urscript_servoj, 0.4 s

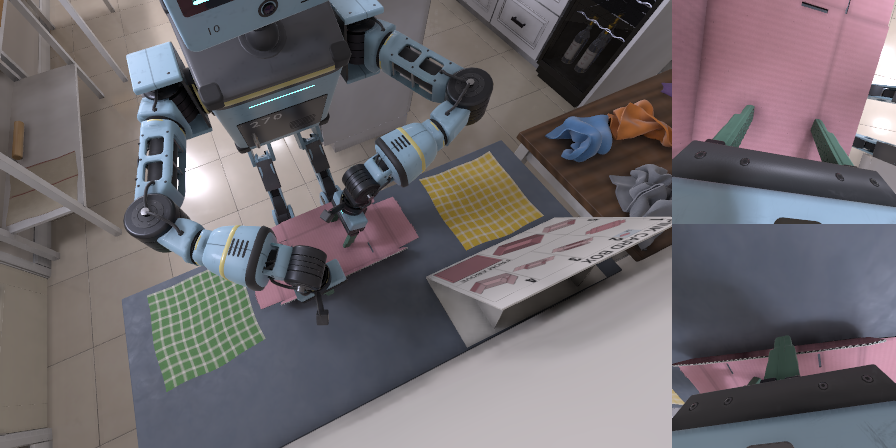R joints 116 20 -92 75 93 -80 54, 590 -73 63, 0 14 -99, 2 -99 -14, 0. L joints 120 27 -108 112 86 -56 -5, 432 26 17, 0 -30 -95, -100 -1 0, 80. Torso joints 378. Base. Camera 798 -92 819, -44 13 -89, 39 92 -6
servoj([2.0275, 0.3440, -1.6114, 1.3041, 1.6233, -1.3900, 0.9363]) # right
rq_move(255) # right
servoj([2.0936, 0.4768, -1.8788, 1.9517, 1.4941, -0.9801, -0.0820]) # left
rq_move(69) # left
set_torso([0.378])
set_base([0.000, 0.000, 0.0000])

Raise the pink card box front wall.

servoj([2.0240, 0.3697, -1.6121, 1.3721, 1.6116, -1.3848, 0.9799]) # right
rq_move(251) # right
servoj([2.0827, 0.4718, -1.8882, 1.9454, 1.4784, -0.9722, -0.0792]) # left
